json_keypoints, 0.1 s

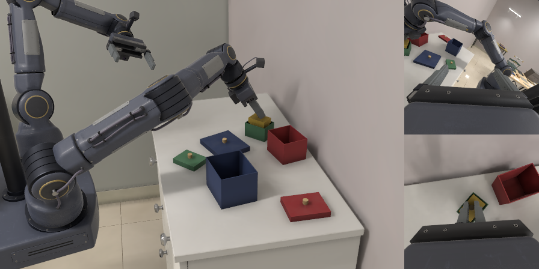R 707 -69 80, 51 -14 -85, -27 -96 0, 12. L 380 133 239, -2 -97 -23, -91 -8 40, 110. Base. Camera 50 -1260 757, 32 82 -48, 92 -38 -4
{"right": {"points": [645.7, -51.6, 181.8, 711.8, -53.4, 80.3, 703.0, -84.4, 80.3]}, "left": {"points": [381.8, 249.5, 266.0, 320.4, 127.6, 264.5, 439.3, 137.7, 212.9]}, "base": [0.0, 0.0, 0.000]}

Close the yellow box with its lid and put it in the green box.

{"right": {"points": [645.4, -51.9, 160.3, 709.8, -59.5, 58.8, 704.3, -78.7, 58.8]}, "left": {"points": [381.9, 249.6, 266.0, 320.6, 127.7, 264.3, 439.6, 137.9, 212.9]}, "base": [-0.2, -0.1, 0.000]}
